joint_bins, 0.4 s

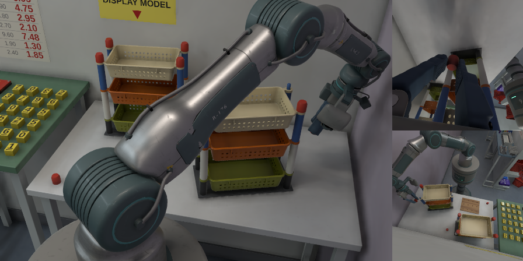R joints 24 57 64 19 69 -127, 674 -200 169, -2 34 -94, -100 -8 -1, 23. Torso joints 253. Base. Camera -328 -318 849, 73 35 -59, 45 -89 1

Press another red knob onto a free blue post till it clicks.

121 101 132 127 147 142 38 128 128 128 128
